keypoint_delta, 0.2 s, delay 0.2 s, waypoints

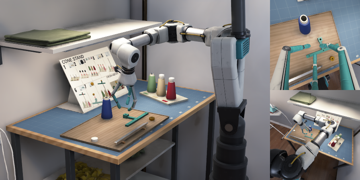R -47 681 1936, -7 94 33, 98 0 21, 40, tips 0 -27 200, 23 13 200, -22 13 199. Camera 772, 0 30 96, 100 0 0

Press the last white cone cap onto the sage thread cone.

R440519394496502491504502493t500500500i499500500m500500500
